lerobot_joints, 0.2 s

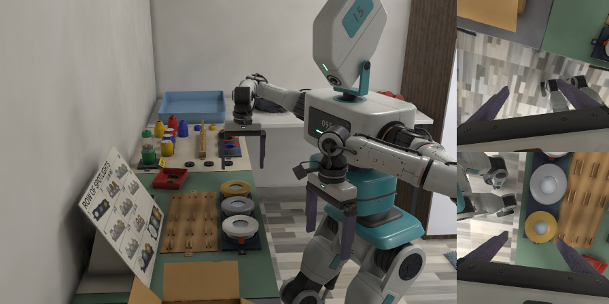R joints 117 84 -104 141 -79 95 -10, 280 -306 137, 1 0 -100, 92 -39 1, 128. L joints 103 70 -86 126 103 -100 57, 348 289 169, 0 0 -100, 0 -100 0, 128. Torso joints 297. Base. Camera 980 1077 778, -39 -85 -36, -90 43 -1
{"right_j1.pos": 117.3, "right_j2.pos": 83.5, "right_j3.pos": -104.4, "right_j4.pos": 140.7, "right_j5.pos": -78.6, "right_j6.pos": 95.4, "right_j7.pos": -9.6, "right_grip.pos": 100, "left_j1.pos": 102.9, "left_j2.pos": 70.0, "left_j3.pos": -86.3, "left_j4.pos": 125.7, "left_j5.pos": 103.1, "left_j6.pos": -100.1, "left_j7.pos": 57.1, "left_grip.pos": 100, "t1.pos": 296.7, "forward.pos": 0.0, "left.pos": 0.0, "turn_left.pos": 0.0}

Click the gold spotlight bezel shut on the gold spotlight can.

{"right_j1.pos": 121.6, "right_j2.pos": 87.4, "right_j3.pos": -99.3, "right_j4.pos": 143.5, "right_j5.pos": -71.1, "right_j6.pos": 102.0, "right_j7.pos": -8.9, "right_grip.pos": 100, "left_j1.pos": 102.9, "left_j2.pos": 70.0, "left_j3.pos": -86.4, "left_j4.pos": 125.7, "left_j5.pos": 103.0, "left_j6.pos": -100.1, "left_j7.pos": 57.1, "left_grip.pos": 100, "t1.pos": 296.7, "forward.pos": -0.1, "left.pos": -0.1, "turn_left.pos": 0.0}
